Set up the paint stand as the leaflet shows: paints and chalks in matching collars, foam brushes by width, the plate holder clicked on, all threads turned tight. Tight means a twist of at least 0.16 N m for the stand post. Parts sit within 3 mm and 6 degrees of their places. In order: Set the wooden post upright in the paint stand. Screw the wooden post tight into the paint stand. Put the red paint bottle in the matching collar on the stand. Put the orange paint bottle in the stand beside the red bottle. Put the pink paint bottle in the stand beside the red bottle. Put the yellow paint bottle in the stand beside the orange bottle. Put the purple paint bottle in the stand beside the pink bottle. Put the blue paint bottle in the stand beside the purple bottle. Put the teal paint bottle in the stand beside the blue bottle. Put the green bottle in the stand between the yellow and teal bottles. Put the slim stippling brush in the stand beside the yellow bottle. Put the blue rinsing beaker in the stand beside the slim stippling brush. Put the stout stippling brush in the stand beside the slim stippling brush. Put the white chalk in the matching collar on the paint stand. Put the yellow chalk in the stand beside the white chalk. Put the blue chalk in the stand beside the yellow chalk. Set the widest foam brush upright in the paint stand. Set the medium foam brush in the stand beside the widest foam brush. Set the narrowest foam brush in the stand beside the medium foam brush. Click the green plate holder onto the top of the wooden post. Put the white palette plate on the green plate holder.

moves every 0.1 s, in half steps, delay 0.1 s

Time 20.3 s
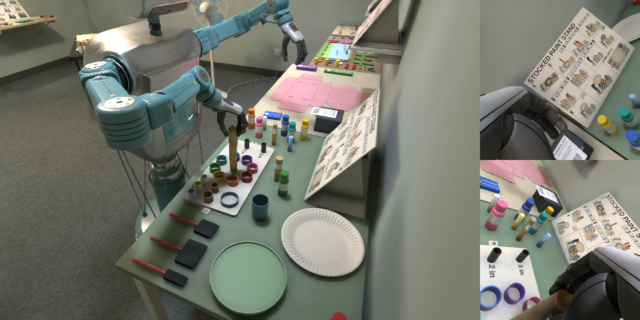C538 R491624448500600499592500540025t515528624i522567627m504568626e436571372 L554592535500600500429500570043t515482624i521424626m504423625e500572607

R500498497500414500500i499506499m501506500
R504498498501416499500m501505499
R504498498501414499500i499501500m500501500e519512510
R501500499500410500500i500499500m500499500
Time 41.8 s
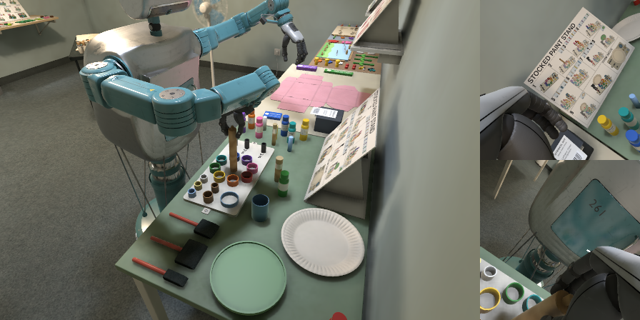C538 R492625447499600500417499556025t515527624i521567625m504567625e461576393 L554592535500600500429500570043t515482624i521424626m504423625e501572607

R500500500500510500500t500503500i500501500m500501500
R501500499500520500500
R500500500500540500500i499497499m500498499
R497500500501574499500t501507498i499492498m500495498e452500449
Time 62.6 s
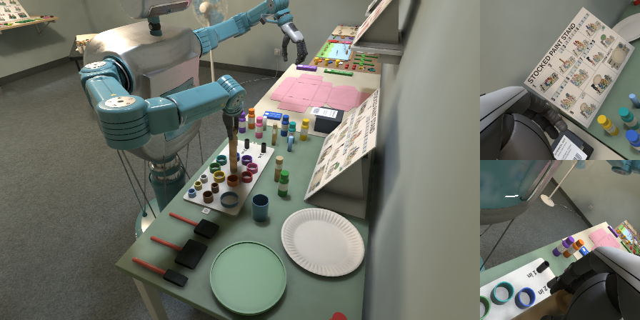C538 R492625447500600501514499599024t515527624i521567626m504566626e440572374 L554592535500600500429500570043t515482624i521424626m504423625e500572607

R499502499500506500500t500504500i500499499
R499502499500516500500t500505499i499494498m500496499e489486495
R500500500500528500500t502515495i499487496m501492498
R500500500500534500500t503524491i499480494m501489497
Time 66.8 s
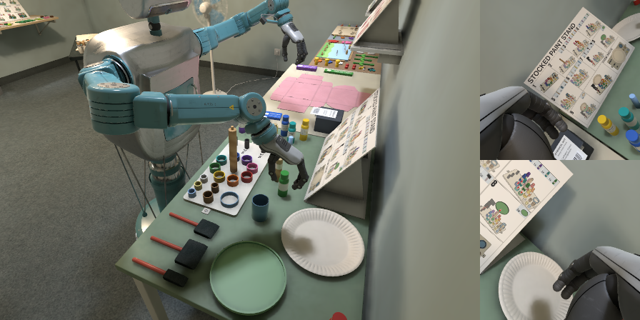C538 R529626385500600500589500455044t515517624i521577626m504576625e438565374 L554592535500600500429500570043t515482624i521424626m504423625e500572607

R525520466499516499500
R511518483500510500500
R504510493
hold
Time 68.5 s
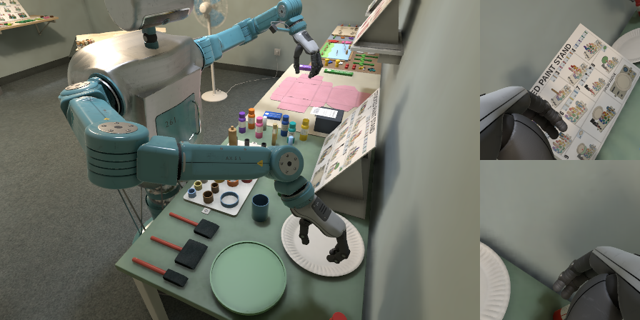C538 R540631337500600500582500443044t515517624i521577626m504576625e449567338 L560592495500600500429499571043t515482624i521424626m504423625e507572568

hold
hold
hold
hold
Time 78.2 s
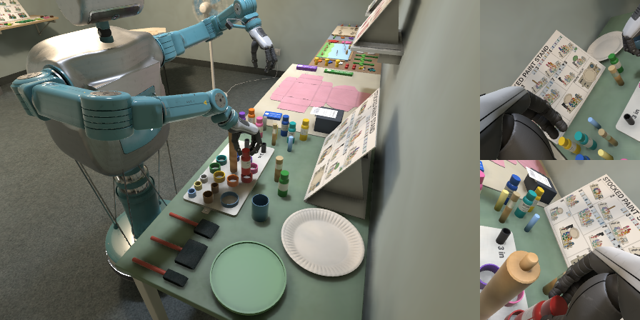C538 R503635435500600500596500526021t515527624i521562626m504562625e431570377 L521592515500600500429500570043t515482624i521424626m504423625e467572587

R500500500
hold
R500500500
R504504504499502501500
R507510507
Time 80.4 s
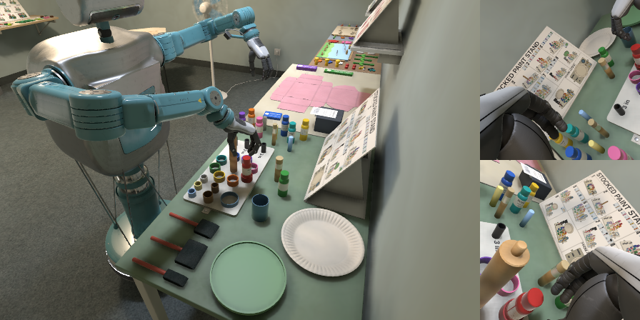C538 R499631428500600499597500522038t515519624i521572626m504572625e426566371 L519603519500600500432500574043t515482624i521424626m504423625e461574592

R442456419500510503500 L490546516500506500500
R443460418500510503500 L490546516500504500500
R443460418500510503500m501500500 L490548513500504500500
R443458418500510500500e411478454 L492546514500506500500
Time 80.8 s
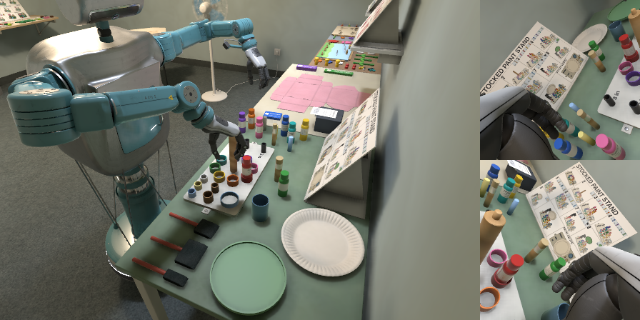C538 R487621411500600499599500515041t515519624i521575626m503574625e410560358 L517613522500600500435500576043t515482624i521424626m504423625e455575595

R442458416500510500500 L490546516500506500500e480508509
R442458416500510503500 L490546516500506500500
R443460418500510503500 L492546514
R445458419499510501500 L492546514500504500500
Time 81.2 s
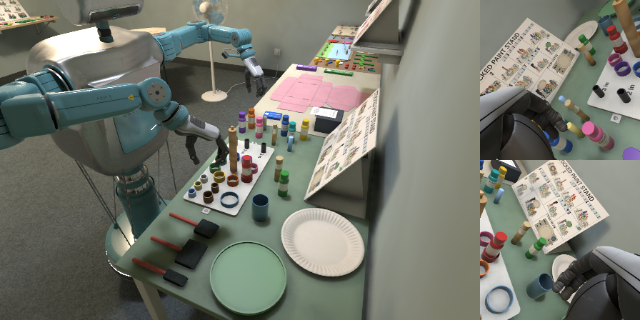C538 R473611391500600500600500507041t515519624i521575626m504575625e386558348 L514624526500600500439500579043t515482624i521424626m504423625e450576597

R443458418499510501500 L489546514500506500500
R443458418500510500500 L490546516500506500500
R443458418501508501500 L493540513500504500500
R443460418500510503500e426510499 L495532509
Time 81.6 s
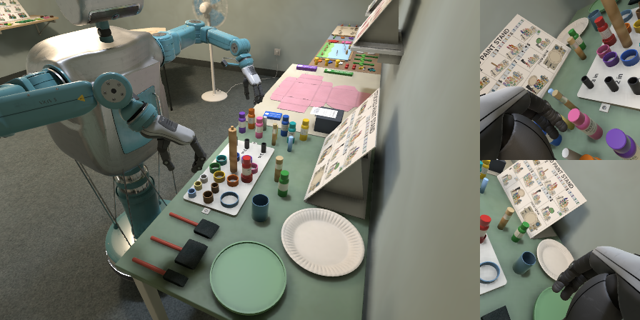C538 R462603376500600500600500500041t515519624i521575626m504575625e372560345 L513633529500600500441500581043t515482624i521424626m504423625e448576597

R443458418499510501500e431508503 L496524504500502500500
R446460421500510500500 L500516500
R456468436500508500500
R469478454 L500502500
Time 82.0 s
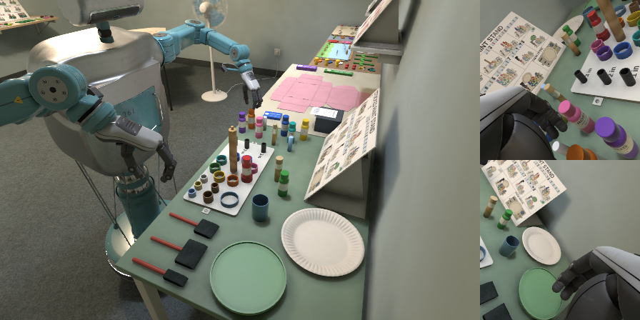C538 R449593357500600500600500493041t515519624i521575626m504575625e355563345 L512638530500600500443500582043t515482624i521424626m504423625e448577597

R484486476499502501500
R494494492
hold
hold
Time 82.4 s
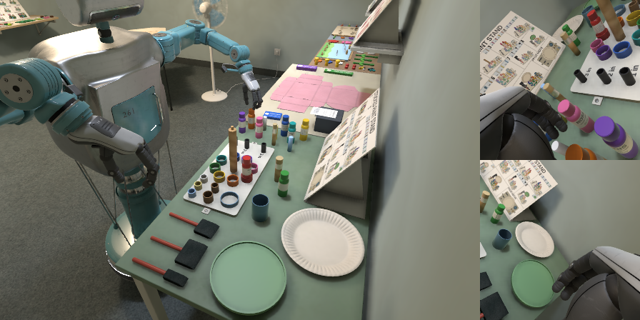C538 R445591352500600500600500491041t515519624i521575626m504575625e353564346 L512639530500600500443500582043t515482624i521424626m504423625e448577597

hold
hold
R503502500
hold
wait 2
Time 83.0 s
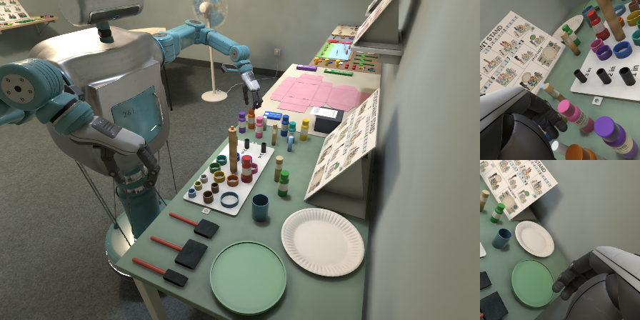C538 R446591352499600500600501491041t515519624i521575626m504575625e353564346 L512638530500600500443500582043t515482624i521424626m504423625e448577597

L504512504t500495500i500506500m500504500
L507524507501500499500
L504532504t500495500i500506500m500504500
L500532500t500496500i500506500m500504500
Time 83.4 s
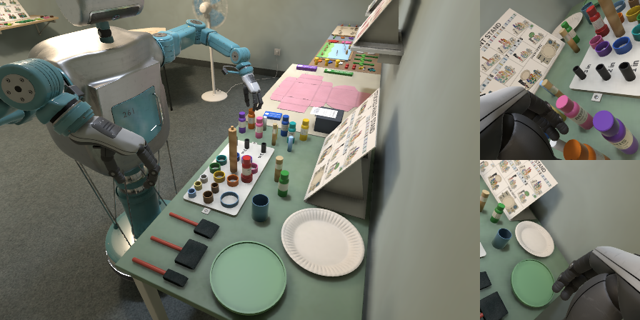C538 R446591352499600500600501491041t515519624i521575626m504575625e353564346 L513643531500600500443500582034t515478624i521430626m504427625e449577597

L500526500t500496500i500506500m500504500
L500518500t500496500i500506500m500504500
Lt500496500i500506500m500504500
Lt500501500i500501500m500504501
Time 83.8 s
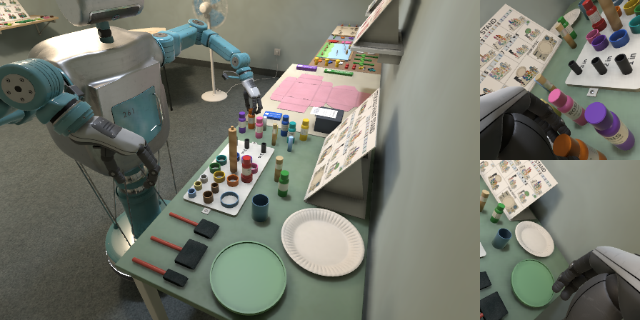C538 R446591352499600500600501491041t515519624i521575626m504575625e353564346 L513647530500600500443500582026t515474625i521435626m504432625e450577597

Lt500501500m500504500
Lm500505500
Lm500506500
L500494500m500505500
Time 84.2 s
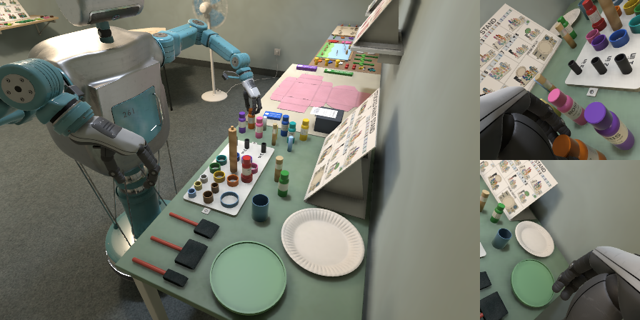C538 R446591352499600500600501491041t515519624i521575626m504575625e353564346 L513647530500600500443500582024t515475625i521436626m504437625e450577597

L500482500t500495499i500504499m500500499
L500464500t501490498i500506498m500500498
L500446500500498500500t501486497i500508498m500502498
L500424497t501489498
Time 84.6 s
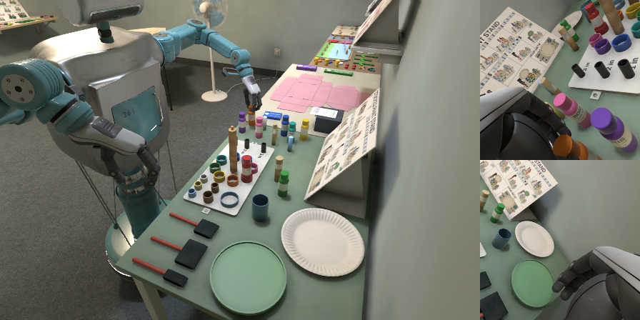C538 R446591352499600500600501491041t515519624i521575626m504575625e353564346 L513640531501600500442500582021t515474624i521437625m504437625e448576597

L503406494500496500500t501488497i499508498m500504499e492502503
L507400484t501487497i499509497e508504497
L513406469499496501500e532500489
L524424446e560496477
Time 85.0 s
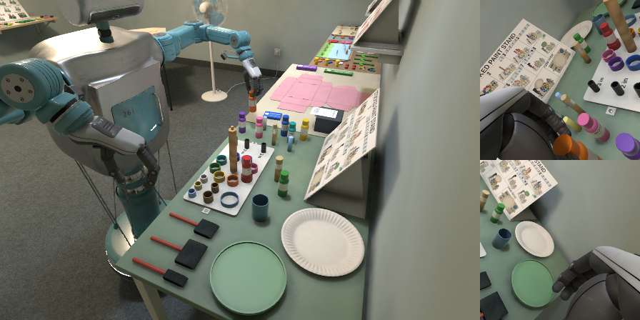C538 R446591352499600500600500491041t515519624i521575626m504575625e353564346 L514619527500600500440500580021t515473624i521438625m504438625e450576597

L532442429500498500500
R500500500 L538466414500496500500
L539484407500496500500
L535496403
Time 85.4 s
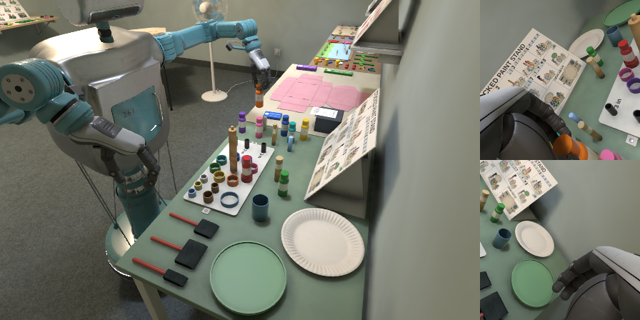C538 R446591352499600500600501491041t515519624i521575626m504575625e353564346 L521611512500600500439500579021t515473624i521438625m504438625e463575591

L529498400501496499500
L520498398
L513498396499496499500
L502498397e555488431
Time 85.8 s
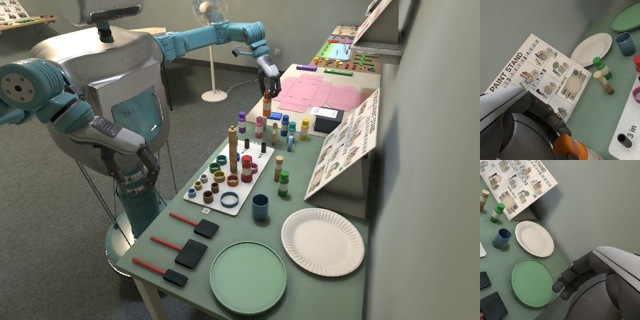C538 R446591352499600500600501491041t515519624i521575626m504575625e353564346 L526611490500600501437499577021t515473624i521438625m504438625e480573576

L491498397499498499500
L479496400499496499500
L468498403
L457498406500498500500
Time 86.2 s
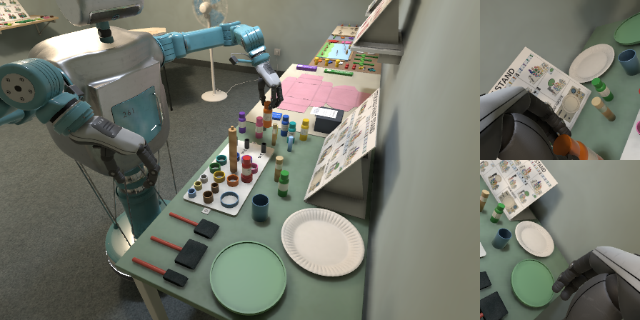C538 R446591352499600500600501491041t515519624i521575626m504575625e353564346 L522610466500600500435500576021t515473624i521438625m504438625e493571556

L449498409500496500500e528486422
L442496414e522484422
L435498421499498499500e517488422
L429500427499498499500e511486419
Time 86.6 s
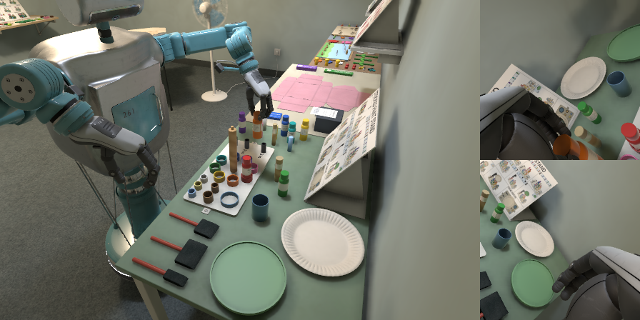C538 R446591352499600500600501491041t515519624i521575626m504575625e353564346 L510610447500600500433500574021t515473624i521438625m504438625e498568539

L426506429500496500500
L428522434500496500500
L435544441
L454568459500498500500
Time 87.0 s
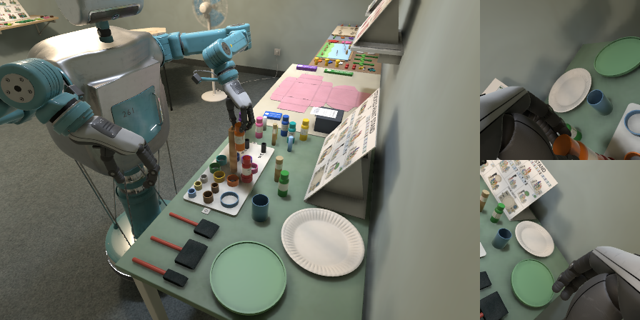C538 R446591352499600500600501491041t515519624i521575626m504575625e353564346 L495615433500600501431500572021t515473624i521438625m504438625e500569522

L473586477500496500500
L487584490e500542483
L496570496e500534494
L500550500e500526500
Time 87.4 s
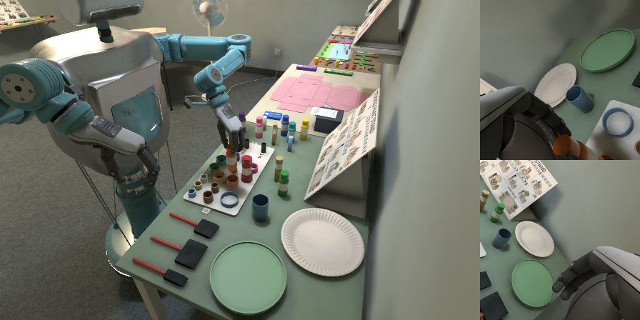C538 R446591352499600500600501491041t515519624i521575626m504575625e353564346 L491632430500600501430500571021t515473624i521438625m504438625e499577516

L501532501e500518500
L501516501
hold
hold
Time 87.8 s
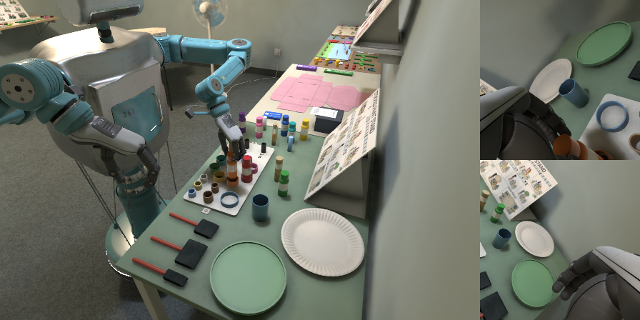C538 R446591352499600500600500491041t515519624i521575626m504575625e353564346 L491636430500600501430500571021t515473624i521438625m504438625e499580516

L500498500500498500500
hold
hold
hold
hold
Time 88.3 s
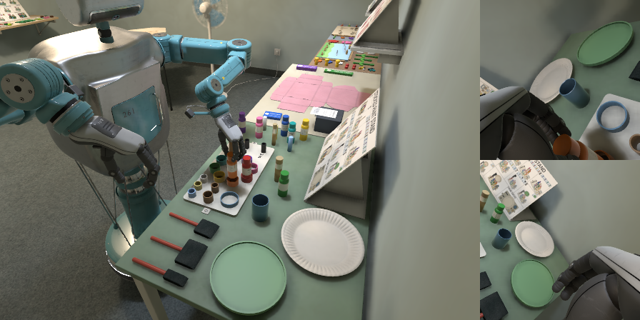C538 R446591352499600500600500491041t515519624i521575626m504575625e353564346 L491636430500600501429500571021t515473624i521438625m504438625e499580516

L501502501496500502500
L503504500493500504500
L506504500493500504500
L504506498494500503500
L501522499496500502500
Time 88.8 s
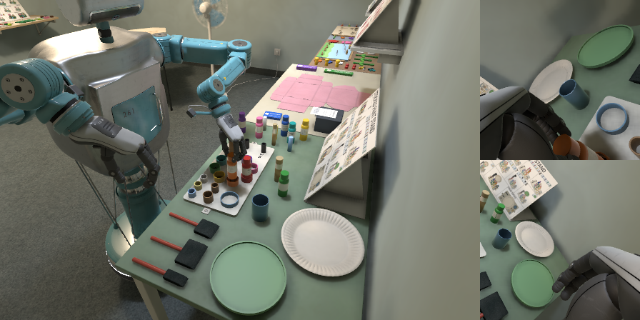C538 R446591352499600500600501491041t515519624i521575626m504575625e353564346 L492637430498600497429501571021t515473624i521438625m504438625e500581518

L501536501
L501534501
L500520500
L499510499
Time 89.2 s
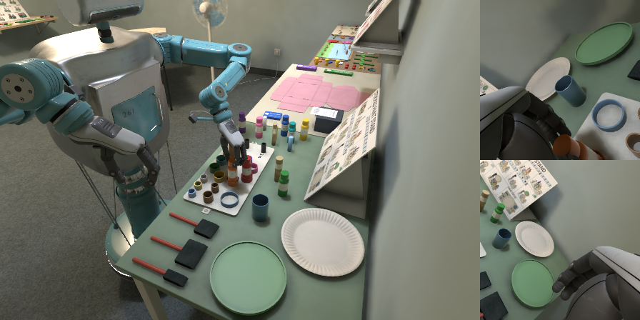C538 R446591352499600500600501491041t515519624i521575626m504575625e353564346 L492643430497600495429502571021t515473624i521438625m504438625e499586519

hold
hold
Lt500490498i500507498m500503499
L500498500t500497499i500502499m500501499
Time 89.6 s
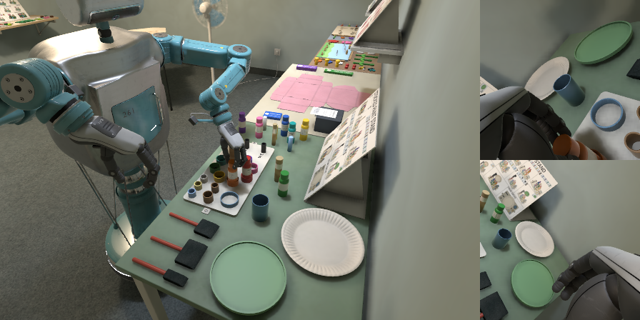C538 R446591352499600500600500491041t515519624i521575626m504575625e353564346 L492644430497600495429502571020t515473624i521438625m504438625e499586519

L500492500t500501500i500499500m500499500
L500482500t500501500i500499500m500499500
L500464500t500501500i500498500m500498500e503472503
L500444500500502500500t500502500i500498500m500497500
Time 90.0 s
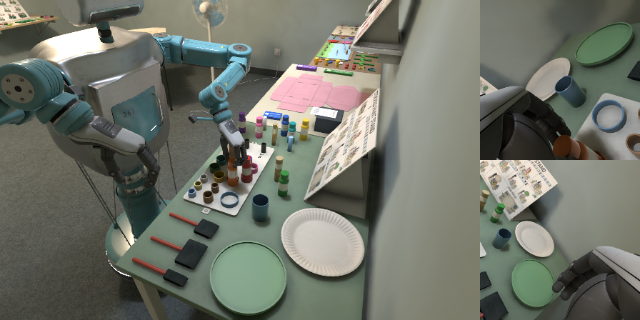C538 R446591352499600500600501491041t515519624i521575626m504575625e353564346 L492641430497600495429501571024t514476625i521436625m504437625e499585519

L501418501500504500500t501505500i500493500m500493500
L500400503501504499500t501509500i500489500m500488500
L503392508503504500500t500506500
L505398518503504500500t500503500e498438520
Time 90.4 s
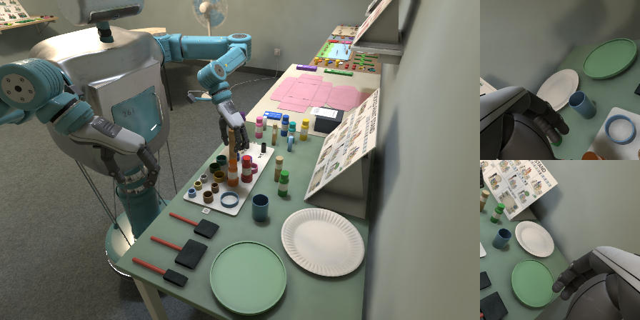C538 R446591352499600500600501491041t515519624i521575626m504575625e353564346 L492620430498600496431502573042t515483625i522426625m504425625e500572521

L515420545501504499500
L524450570501506499500
L532492586
L533524593501504501500
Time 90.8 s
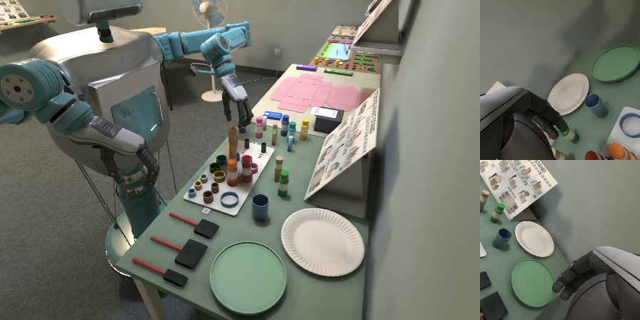C538 R446591352500600500600500491041t515519624i521575626m504575625e353564346 L497609444499600496434502575044t515483625i522424625m504424625e499567535

L533540595503504500500
L533540595503506500500e470524604
L533540595e461518598
L535540597501504499500e453518596
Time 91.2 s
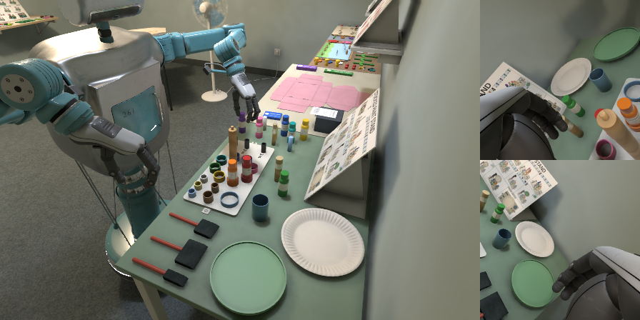C538 R446591352500600500600500491041t515519624i521575626m504575625e353564346 L504617464498600498436501577044t515483625i522424625m504424625e493573558

L535542597501504499500e447518587
L533542595501504499500
L533540595503504500500
L533540595503506500500
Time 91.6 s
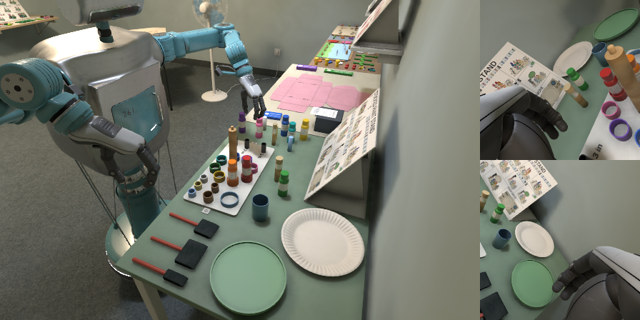C538 R446591352500600500600500491041t515519624i521575626m504575625e353564346 L512626485499600499439501579044t515483625i522424625m504424625e480576576

L533540595
L533540593501504499500
L529536580501504499500
L523530566501504499500
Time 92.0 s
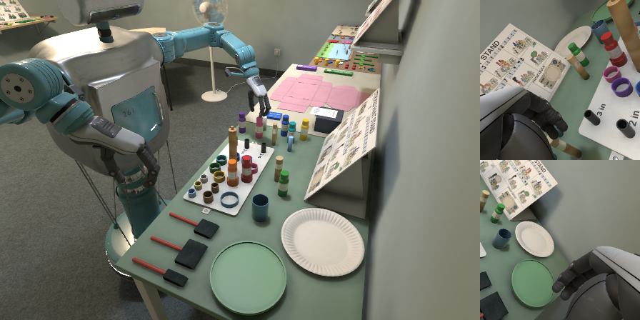C538 R446591352500600500600500491041t515519624i521575626m504575625e353564346 L518634504500600499442501581044t515483625i522424625m504424625e469577587

L515526542
L508522521
hold
hold
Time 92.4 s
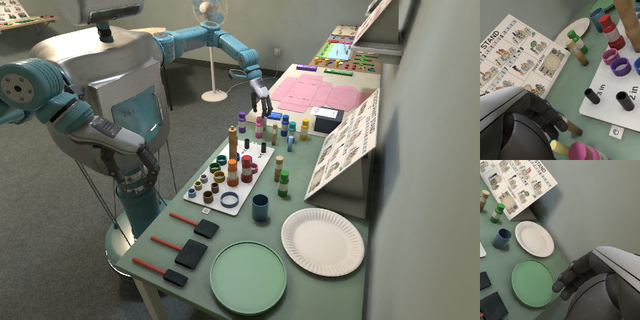C538 R446591352499600500600500491041t515519624i521575626m504575625e353564346 L521638510500600500443500582044t515483625i522424625m504424625e466577588

L500500500
hold
L500502500t500495500i500503500m500502500
L499512499t500493500i500505500m500505500
L496524499501500501500t500493500i500505500
L496532499t500495500i500505500m500505500
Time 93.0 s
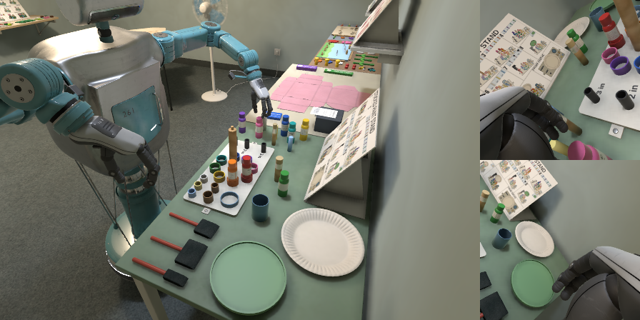C538 R446591352499600500600500491041t515519624i521575626m504575625e353564346 L520640510500600500442500582036t515478625i521428625m504427625e467578588

L500532500t500495500i500505500m500504500
L500526500t500496500i500505500m500504500
L500516500t500495500i500505500m500504500
L500508500t500495500i500505500m500504500
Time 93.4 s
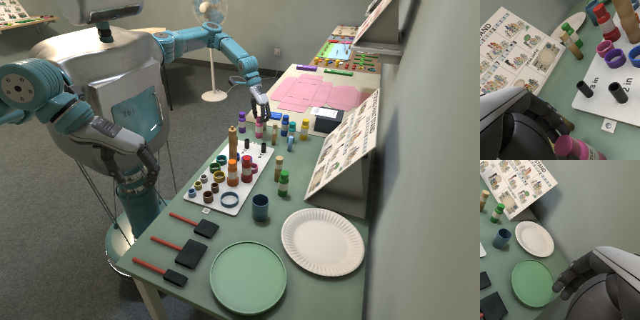C538 R446591352499600500600501491041t515519624i521575626m504575625e353564346 L520646510500600500443500582025t515473625i521434625m504432625e468579587

Lt500500499i499500500m500504500
Lt500501499m500502500
Lt500493499i500505499m500500499
Lt501487497i500508498m500501499
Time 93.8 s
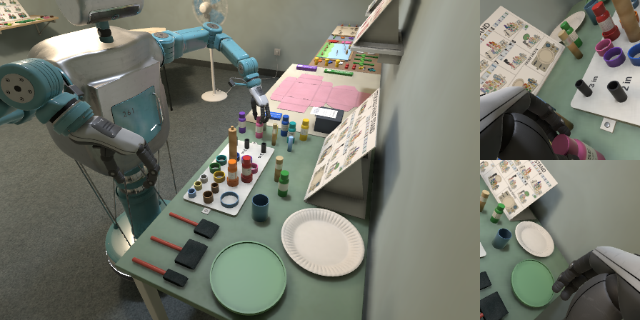C538 R446591352499600500600501491041t515519624i521575626m504575625e353564346 L520647510500600500443500582024t515473624i521434626m504435625e468579587

hold
L500496500m500503499
L500490500
L500474500i499508498
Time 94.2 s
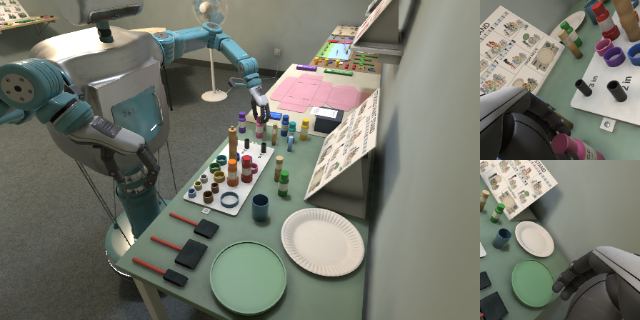C538 R446591352499600500600501491041t515519624i521575626m504575625e353564346 L520647510500600500442499582021t515471624i521435626m504434625e468579587

L500458500
L500438492
L497422477t501488497i500509497m501504499
L492432453t501487497i500510497
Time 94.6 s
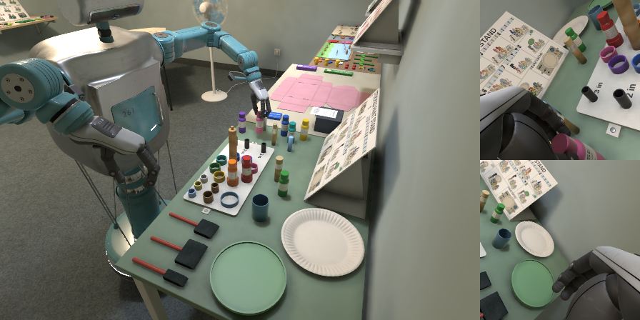C538 R446591352499600500600501491041t515519624i521575626m504575625e353564346 L520638510500600500442500582021t515471624i521435626m504434625e467577588

L488462425
L485488406e561498451
L484502401t502486496e564500442
L484504401e564500434
